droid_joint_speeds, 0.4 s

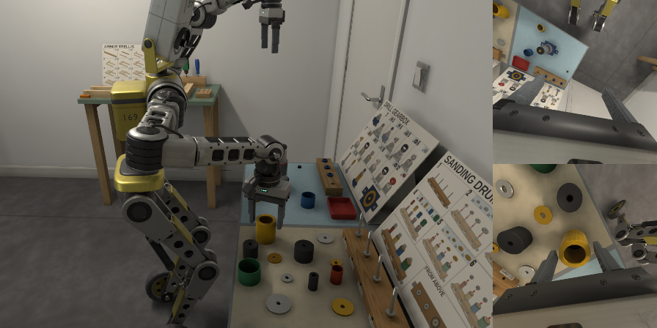R joints 81 105 -90 116 88 -81 -42, 277 -475 60, 0 0 -100, -81 58 0, 67. L joints 151 -17 -138 37 -9 110 -139, 401 -47 452, 0 0 -100, 0 100 0, 110. Torso joints 371. Base. Camera 38 -1248 613, 21 88 -43, 97 -23 0

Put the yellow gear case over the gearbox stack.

[-0.03, -0.01, -0.04, -0.01, -0.03, 0.07, 0.01, 0.39, 0.00, 0.00, 0.00, 0.00, 0.00, 0.00, 0.00, 0.00, 0.000, 0.000, 0.000, 0.000]
